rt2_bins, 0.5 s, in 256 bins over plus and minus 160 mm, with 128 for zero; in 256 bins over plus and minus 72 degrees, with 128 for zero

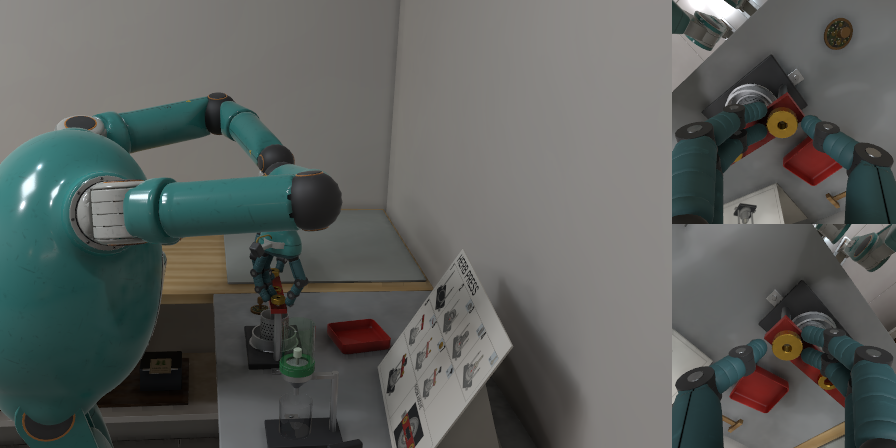R 354 -140 954, 1 1 -100, -55 83 0, 31, tips 0 -25 145, 12 24 146, -12 24 147. L 391 3 951, 0 0 -100, 81 58 0, 31, tips 0 25 145, 12 -24 146, -12 -24 147. Base. Camera -222 -1668 1655, 39 86 -32, 92 -40 5

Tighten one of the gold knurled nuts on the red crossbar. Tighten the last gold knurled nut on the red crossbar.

0 129 130 128 127 128 232 191 128 128 128 128 128 128 128 128 128 128 129 127 128 128 190 192 128 128 128 128 128 128 128 128 128 128 128 128
